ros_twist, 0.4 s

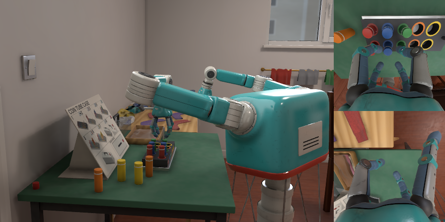R 619 -205 151, 25 4 -97, -97 9 -24, 31, tips 0 -22 123, 90 0 114, 0 22 123, -96 0 108. L 371 307 135, 0 -1 -100, 100 -7 0, 44, tips 0 28 123, 29 0 123, 0 -29 123, -28 0 123. Base. Camera -619 1163 481, 73 -65 -19, -66 -75 1

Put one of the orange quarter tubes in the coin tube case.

right_twist: {linear: {x: 0.000, y: 0.000, z: 0.000}, angular: {x: 0.00, y: 0.00, z: 0.00}}
right_gripper: {position: 0.031}
right_thumb: {thumb_x: 0.000, thumb_y: 0.000, thumb_z: 0.000}
right_index: {index_x: 0.000, index_y: 0.000, index_z: 0.000}
right_middle: {middle_x: 0.000, middle_y: 0.000, middle_z: 0.000}
right_ring: {ring_x: 0.000, ring_y: 0.000, ring_z: 0.000}
left_twist: {linear: {x: -0.091, y: 0.169, z: 0.003}, angular: {x: 0.00, y: -0.01, z: -0.11}}
left_gripper: {position: 0.044}
left_thumb: {thumb_x: 0.000, thumb_y: 0.000, thumb_z: 0.000}
left_index: {index_x: 0.000, index_y: 0.000, index_z: 0.000}
left_middle: {middle_x: 0.000, middle_y: 0.000, middle_z: 0.000}
left_ring: {ring_x: 0.000, ring_y: 0.000, ring_z: 0.000}
cmd_vel: {linear: {x: 0.000, y: 0.000}, angular: {z: 0.000}}
